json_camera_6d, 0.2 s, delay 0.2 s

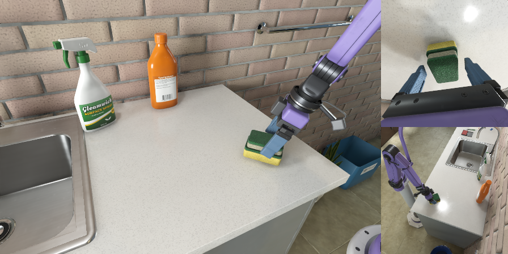R 208 35 575, -32 70 64, -38 52 -76, 90. Camera 1305, 2 -82 -57
{"arm": {"position": [0.208, 0.035, 0.575], "rotation": [0.867, 0.488, -0.103, -0.384, 0.520, -0.763], "gripper": 0.090}}

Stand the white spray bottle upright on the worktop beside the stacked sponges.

{"arm": {"position": [0.184, -0.015, 0.551], "rotation": [0.840, 0.543, 0.001, -0.342, 0.530, -0.776], "gripper": 0.090}}
